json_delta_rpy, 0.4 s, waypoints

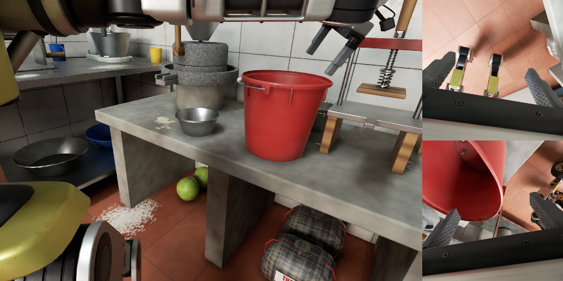R 265 -661 334, 32 31 -90, -95 4 -32, 110. L 403 -34 379, 0 0 -100, 0 -100 0, 110. Camera -351 -269 395, 90 -16 -42, -16 -99 3

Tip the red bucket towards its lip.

{"right": {"position": {"x": -5.7, "y": -5.2, "z": -6.3}, "rotation": {"roll": -0.9, "pitch": -3.8, "yaw": 6.6}}, "left": {"position": {"x": -0.1, "y": 0.2, "z": -0.4}}}
